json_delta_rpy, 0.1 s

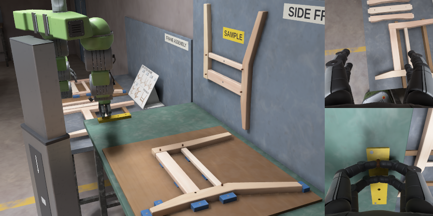R 366 273 847, 0 0 -100, 34 94 0, 3, tips 18 -10 130, 18 9 130, -18 5 129, -18 -5 129. L 329 689 1003, 22 43 -88, 89 -46 0, 126, tips 18 74 147, 18 -74 147, -18 -74 147, -18 74 147. Base. Camera -664 -1455 1646, 61 71 -36, 75 -66 -3

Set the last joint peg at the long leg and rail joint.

{"right": {"position": {"x": 0.7, "y": 0.7, "z": 8.0}, "grip": 0.00}}
